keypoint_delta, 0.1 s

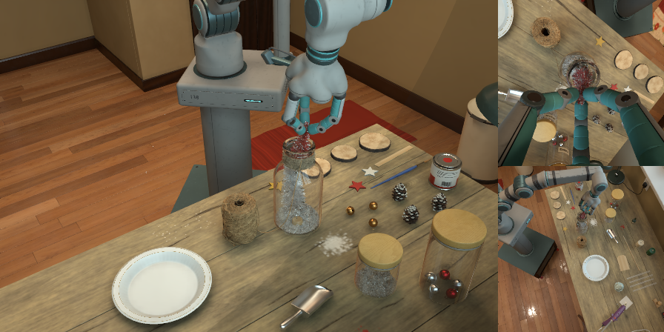R 99 593 946, -11 97 22, 80 -4 59, 8, tips 0 -14 177, 12 7 178, -11 7 177. Camera 889, -2 59 81, 100 4 0

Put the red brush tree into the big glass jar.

R505499504505501498489501493t500503498i497497498m503499498
